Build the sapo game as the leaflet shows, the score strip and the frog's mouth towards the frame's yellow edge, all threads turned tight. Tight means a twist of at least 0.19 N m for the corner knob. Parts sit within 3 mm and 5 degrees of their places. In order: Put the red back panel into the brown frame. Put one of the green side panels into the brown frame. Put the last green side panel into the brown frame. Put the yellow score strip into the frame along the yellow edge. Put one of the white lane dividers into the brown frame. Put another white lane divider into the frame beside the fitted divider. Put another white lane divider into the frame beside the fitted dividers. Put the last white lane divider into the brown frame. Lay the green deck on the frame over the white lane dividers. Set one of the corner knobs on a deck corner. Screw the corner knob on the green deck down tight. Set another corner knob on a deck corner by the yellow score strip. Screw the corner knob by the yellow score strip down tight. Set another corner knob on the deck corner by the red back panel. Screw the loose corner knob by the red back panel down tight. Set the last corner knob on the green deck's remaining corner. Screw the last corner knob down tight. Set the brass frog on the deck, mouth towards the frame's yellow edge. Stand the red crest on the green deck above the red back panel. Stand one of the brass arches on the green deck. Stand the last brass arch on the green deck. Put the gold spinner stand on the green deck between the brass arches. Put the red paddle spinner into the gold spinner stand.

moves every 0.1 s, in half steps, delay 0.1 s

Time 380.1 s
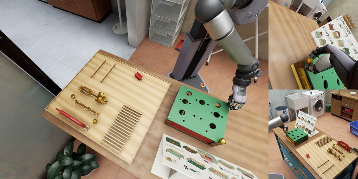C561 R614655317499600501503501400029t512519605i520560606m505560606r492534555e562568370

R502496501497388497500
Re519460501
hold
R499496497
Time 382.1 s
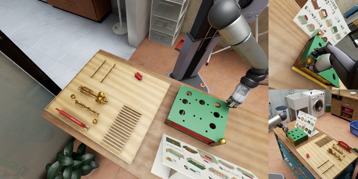C561 R614655317501600501431501427019t513522605i520552605m505553605r492534551e572568362

R499498502499648502500
R499498502501648503500r500501498
R499498502502648501500
R501496503502646501500
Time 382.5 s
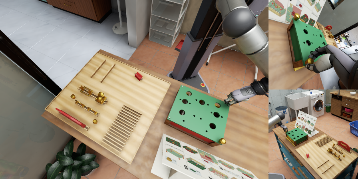C561 R614655317500600500400500498019t511522604i520551605m505554605r492535549e584573356

R501496503500646500500t502513497i499497499m500495498r500501499
R501496503500646500500
R501496503500648500500
R501496503502648501500
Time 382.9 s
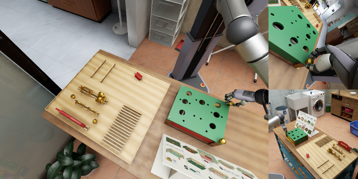C561 R614655317500600500421500562019t511522604i520552605m506555606r492536548e590579353

R503496503502648501500
R503496503502646501500
R503496503500646500500
R503496503500646500500
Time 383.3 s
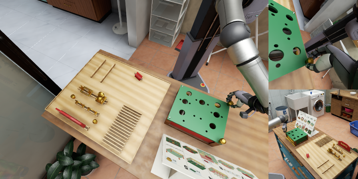C561 R614655317500600500498500600019t512523604i520553605m506555606r492536548e587583353

R503496503502646501500t502511497i499494498m499493497r500501499
R504496501502648501500
R504496501502648501500e391498565
R504496501502648501500
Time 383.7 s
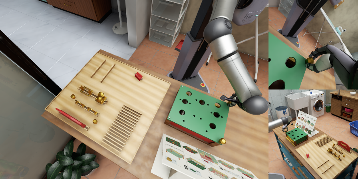C561 R614656317499600499569501572018t513523604i521553605m505555605r492537547e574583359

R504496501501648498500
R504496500501646498500
R503496499499636497500
R504496500499624497500e452470557
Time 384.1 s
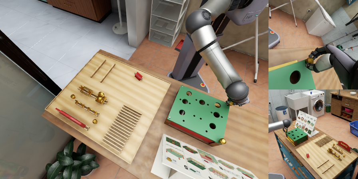C561 R614656318498600500600502501018t513523604i521553605m505555605r492537547e558582370

R504496500499602497500e475454536
R504496500499568497500
hold
hold
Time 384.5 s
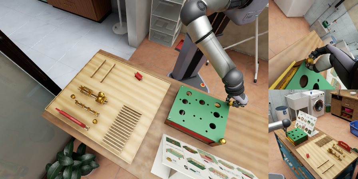C561 R614656317499600500587501452018t513523604i521553605m505554605r492537547e552577377

R502496501
R502496501500502500500
hold
hold
Rt499511497i499495499
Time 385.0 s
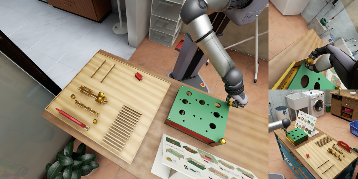C561 R614656317500600500586500448018t513523604i520553605m505554605r492537547e552575377

R502496501500494500500t500507499i499497500m500496499
R502496501500478500500t500501500i500499500m500499500
R500498500500454500500t500499500i500501500m500501500
R499498502500420500500t500498500i500503500m500503500
R499498502500390500500t500497500i500504500m500504500
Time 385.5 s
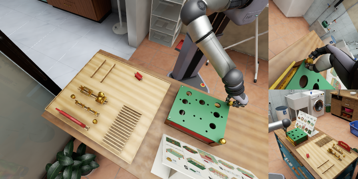C561 R614655317499600500590501456021t513521605i521554606m505555606r492537547e552577377

R503498503499368497500
R504498501500354496500t500499500i500501499
R506498502500350496500
R504498501500346496500
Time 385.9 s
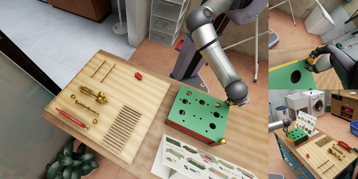C561 R614656317498600500599502517027t513519605i521558605m505559606r492537547e559581369

R503496503501346498500
R503496503501346498500i500501501m500501500r500499504
R501498503500348500500
R501498503500348500500i499501500r500499504
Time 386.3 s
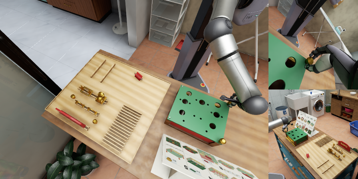C561 R614655317500600499555501584027t513519605i521558605m505559606r492536547e576583358

R500498500499348502500r500499504
R498498499499346502500r500499504
R498498499499346502500r500499504
R498496499499346502500
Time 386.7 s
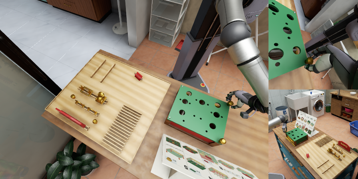C561 R614656317501600500477501597028t513519605i520559605m505560606r492535553e588583353

R499498502499348502500
R501498503499348502500
R501498503499348502500
R502498501500348500500
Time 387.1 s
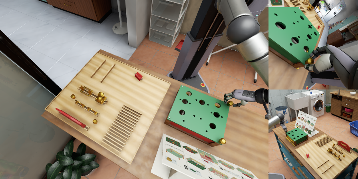C561 R614656317501600500413501549028t513519605i520559605m505560606r492534555e590577353

R502496501500348500500
R504496501500348500500
R503498503500348500500
R505498504500348500500t499501499e408480550
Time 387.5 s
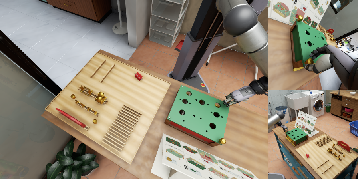C561 R614655316500600500405500470029t513518605i520559605m505560606r492534555e583570357

R504498506498348499500
R505498504498348499500
R505498504498348499500
R505498504498348499500t499501500
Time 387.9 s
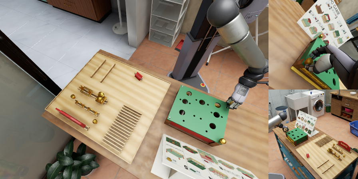C561 R614656317500600501457501410029t513518604i520559605m505560606r492534555e569567365

R505500504501350498500
R503500503499358497500
R501496498497398497500e517450507
hold
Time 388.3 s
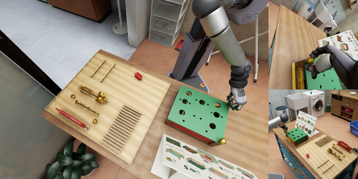C561 R615656318499600502536502407028t512519604i520559605m505560606r492534555e560564373

R498492495496476499500t501500500
hold
hold
hold
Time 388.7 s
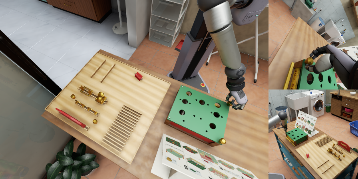C561 R614655317500600500558500419028t513519604i520559605m505560606r492534555e562560373

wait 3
R502500501
R502502501
hold
hold
